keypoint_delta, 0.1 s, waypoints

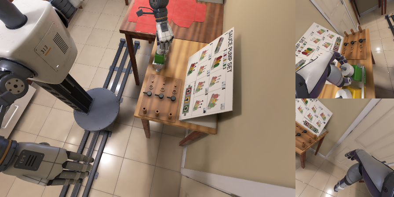R -229 432 14, 0 100 0, 97 0 -23, 96, tips 15 -12 123, 21 106 124, 4 106 125, -13 107 122, -28 104 102. L 50 638 577, -4 100 -1, -33 0 94, 50, tips 16 -14 124, 24 -79 126, 6 -80 125, -10 -40 66, -21 -39 59. Base. Camera 1626, -3 92 40, 100 3 0

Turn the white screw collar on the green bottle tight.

R500500499499500501499500500t500500500 L499499502481501489524500502t500501500i500500500m500500500r500500500l500500500 B500500500
